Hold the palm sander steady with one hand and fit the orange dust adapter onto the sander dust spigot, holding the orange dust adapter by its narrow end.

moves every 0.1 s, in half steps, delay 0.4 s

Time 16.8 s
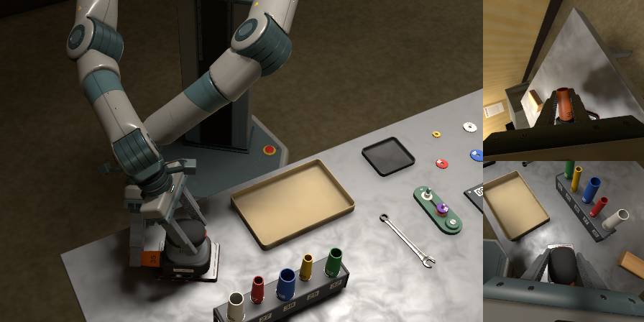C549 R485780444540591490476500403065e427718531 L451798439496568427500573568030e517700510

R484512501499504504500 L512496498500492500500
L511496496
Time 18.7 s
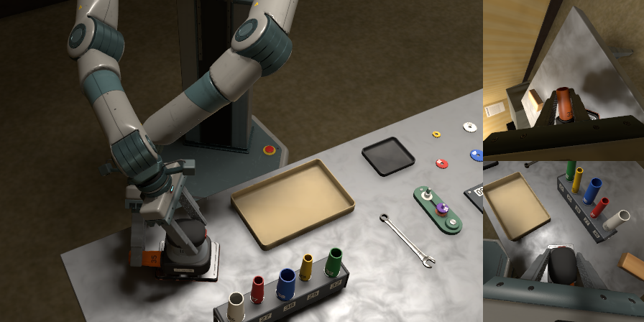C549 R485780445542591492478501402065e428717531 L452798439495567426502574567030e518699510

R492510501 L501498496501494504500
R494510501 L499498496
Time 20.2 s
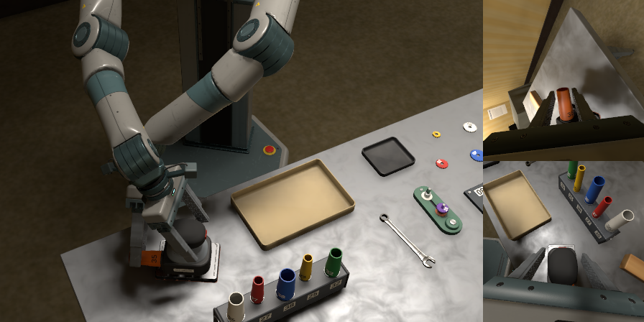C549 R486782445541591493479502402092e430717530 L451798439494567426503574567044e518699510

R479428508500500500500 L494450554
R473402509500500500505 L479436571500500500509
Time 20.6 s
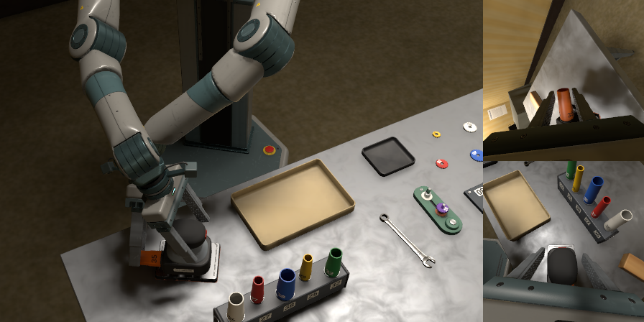C549 R485781445541591492478501402095e428718531 L451798440493567426502574567044e518699510

R471394509 L442440572
R477416508 L452454556e463478509
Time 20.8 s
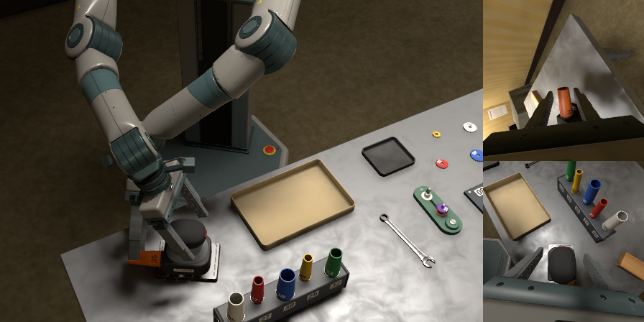C549 R484776445541591492478501402103e425717530 L451795443493567426502574567052e519696509

R483440505 L467466539500500500500e479490506
R491462506 L480480526
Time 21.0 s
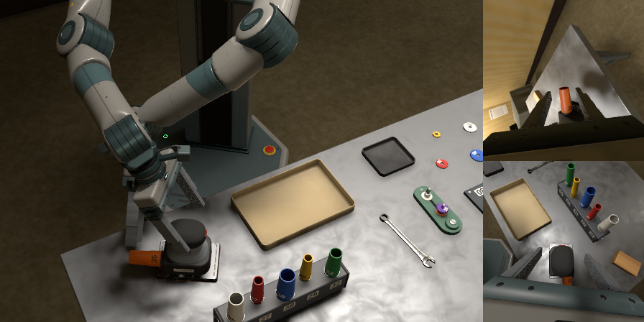C549 R482768445541591492478501402108e421714530 L448789449493567426502574567061e519691509

R497480505 L490488514
R501490504
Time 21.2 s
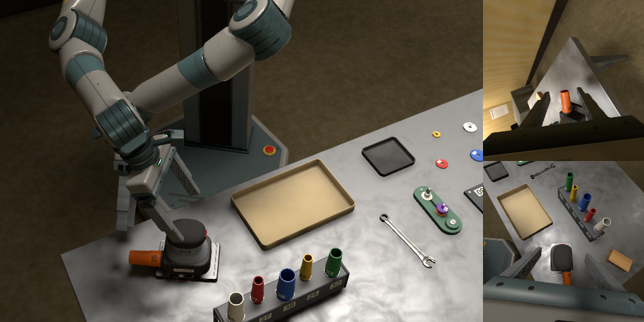C549 R480759446541591491478501402111e418712529 L443784455494567426502575567068e515688510

L499496504
hold
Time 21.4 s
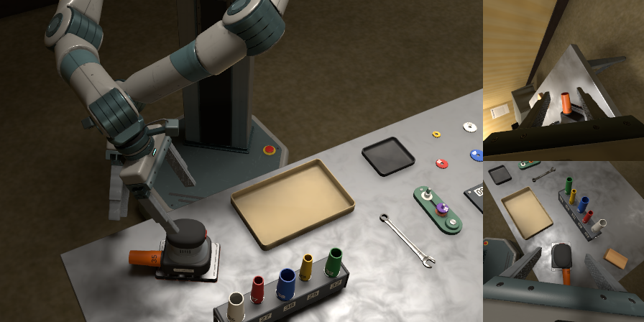C549 R478753446541591491478501402111e417710528 L440781459494567426502575567068e513686510

hold
hold
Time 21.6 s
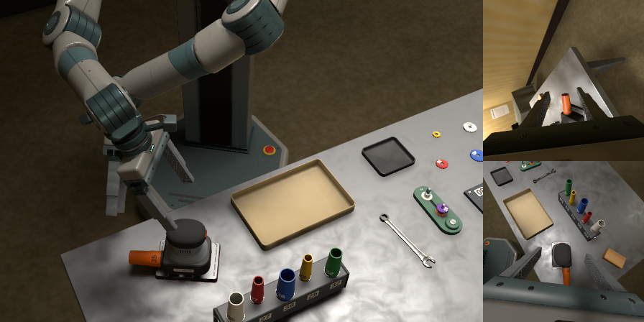C549 R477751446541591492478501402111e416709528 L439780460494567426502575567068e512686511

hold
hold
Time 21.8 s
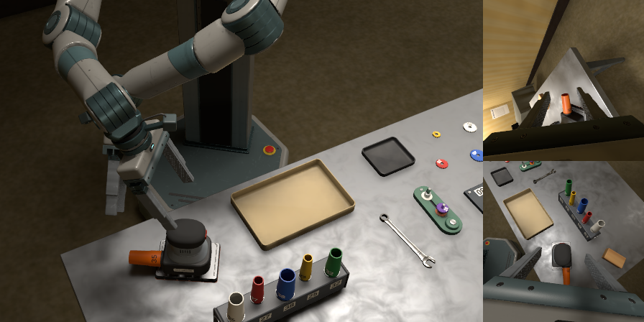C549 R477751446541591492478501402111e416708528 L439780460494567426502575567068e512686511

L500498502
R503498504
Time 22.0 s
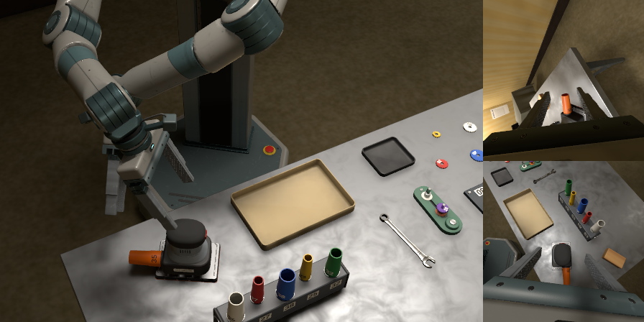C549 R477751446541591492478501402111e416708528 L438780460494567426502575567068e512685511

hold
hold
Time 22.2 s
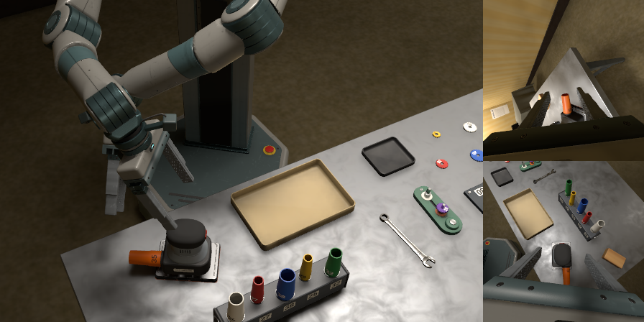C549 R477751446541591492478501402111e416708528 L438780460494567426502575567068e512685511

hold
hold
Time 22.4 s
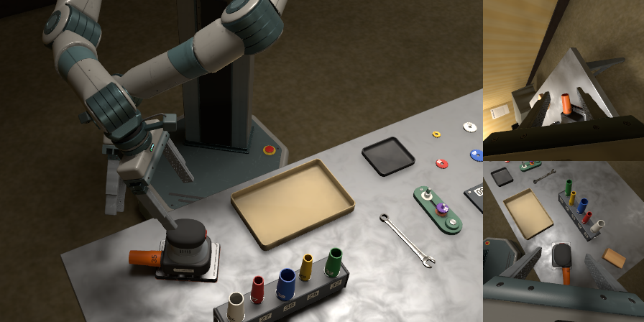C549 R477751446541591492478501402111e416708528 L438780460494567426502575567068e512685511

done
